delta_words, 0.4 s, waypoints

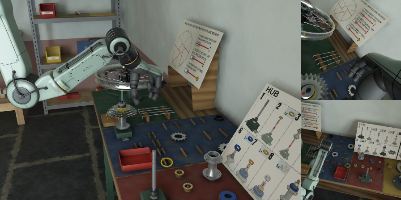R -23 416 1033, 0 100 1, 76 0 65, 56, tips 19 19 149, 31 94 150, 8 94 150, -13 49 80. Base. Camera 586, 0 38 92, 100 1 0

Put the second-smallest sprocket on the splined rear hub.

R right 141 up 26 near 47 ccw 4 tipright 1 close 1t500500500i500500500m500500500r500500500 B500500500
